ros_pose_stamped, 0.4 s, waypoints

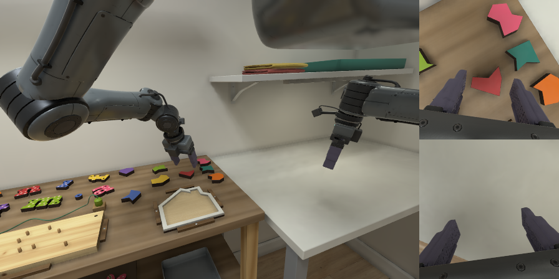R 214 -245 99, 17 12 -98, 57 -82 0, 94. L 482 174 61, 33 -29 -90, -67 -74 0, 67. Base. Camera -221 325 365, 90 -32 -29, -35 -94 -4
right_pose: {position: {x: 0.2143, y: -0.2455, z: 0.0987}, orientation: {x: -0.949, y: -0.299, z: -0.098, w: 0.033}}
right_gripper: {position: 0.0940}
left_pose: {position: {x: 0.4822, y: 0.1745, z: 0.0609}, orientation: {x: 0.910, y: -0.349, z: 0.211, w: 0.079}}
left_gripper: {position: 0.0670}
base: {forward: 0.0000, left: 0.0000, turn_left: 0.000}

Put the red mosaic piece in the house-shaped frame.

right_pose: {position: {x: 0.2140, y: -0.2455, z: 0.0986}, orientation: {x: -0.949, y: -0.299, z: -0.098, w: 0.033}}
left_pose: {position: {x: 0.4814, y: 0.1765, z: 0.0266}, orientation: {x: 0.910, y: -0.347, z: 0.211, w: 0.083}}
base: {forward: 0.0000, left: 0.0002, turn_left: 0.000}
